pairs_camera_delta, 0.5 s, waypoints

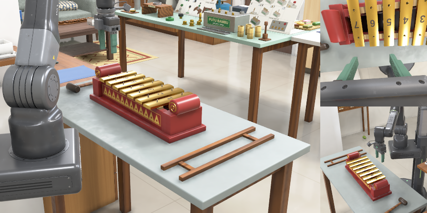R -197 -222 1650, 1 93 38, 62 29 -73, 70. Base. Camera 1441, -1 -93 -37

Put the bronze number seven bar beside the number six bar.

position x=-3 y=+0 z=-10 rotation rx=-0.1 ry=+0.0 rz=+0.0 | base forward=+0 left=+0 turn_left=+0.0
